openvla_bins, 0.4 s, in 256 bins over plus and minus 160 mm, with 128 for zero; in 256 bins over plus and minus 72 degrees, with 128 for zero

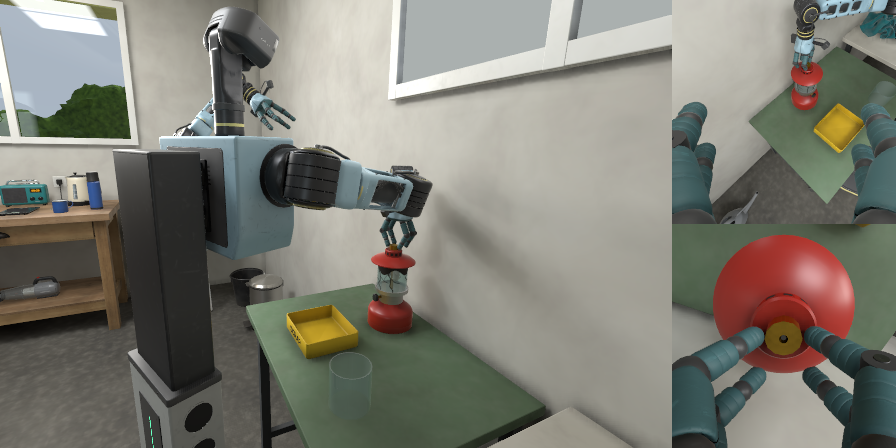R 203 63 1126, -2 97 22, -72 -17 67, 29, tips 19 -23 131, 19 23 131, -19 23 131, -19 -23 131. L -197 -369 1233, 74 66 -7, -33 28 -90, 112, tips 19 66 131, 19 -66 131, -19 -66 131, -19 66 131. Base. Camera 600, 2 -97 -23

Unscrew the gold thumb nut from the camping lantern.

130 129 124 127 163 136 17 128 135 126 128 117 124 128 118 125 128 138 124 128 128 128 128 128 128 255 128 128 128 128 128 128 128 128 128 128 128 128 128 128 128
